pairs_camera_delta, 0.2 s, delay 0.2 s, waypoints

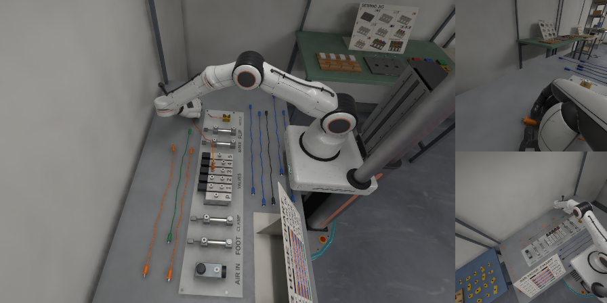R -221 -234 1277, -27 9 96, 91 -30 28, 15, tips 24 41 154, 24 91 157, 9 62 105, -14 57 94, -30 56 84. Base. Camera 903, 6 -59 -80

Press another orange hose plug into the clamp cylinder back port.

position x=-1 y=+3 z=+5 rotation rx=-0.2 ry=+0.1 rz=-0.6 grip=-7 thumb thumb_x=+0 thumb_y=+5 thumb_z=+0 index index_x=+1 index_y=-8 index_z=+0 middle middle_x=+0 middle_y=+0 middle_z=-1 ring ring_x=+0 ring_y=+0 ring_z=-1 little little_x=+0 little_y=+0 little_z=+0 | base forward=+0 left=+0 turn_left=+0.0
